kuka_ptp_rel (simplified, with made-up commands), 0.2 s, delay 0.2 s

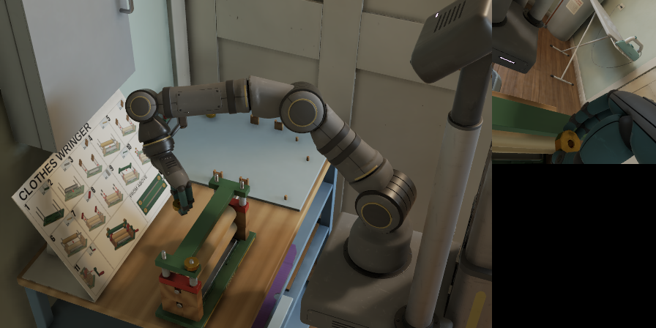R joints 7 41 35 61 10 103 -118, 451 157 223, 0 0 -100, -80 60 0, 23, tips 13 22 104, 18 56 105, 4 58 105. Torso joints 429. Base. Camera -86 1102 1249, 29 -70 -65, -93 -38 -1

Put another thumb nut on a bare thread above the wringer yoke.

PTP_REL {A1 0.07, A2 0.13, A3 0.15, A4 -0.09, A5 0.13, A6 0.07, A7 -0.26}
GRIP(7.7)
